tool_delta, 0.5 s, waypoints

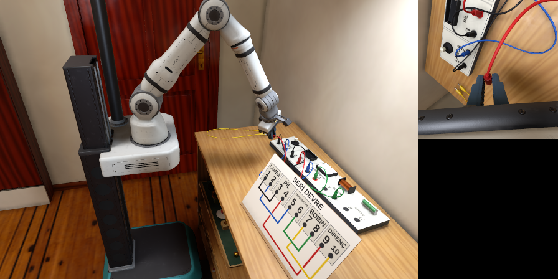R 289 646 1091, 27 90 35, -59 44 -68, 12. Base. Camera 817, 1 53 85, 100 -2 0

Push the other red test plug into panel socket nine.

R683508493495544485488 B500500500
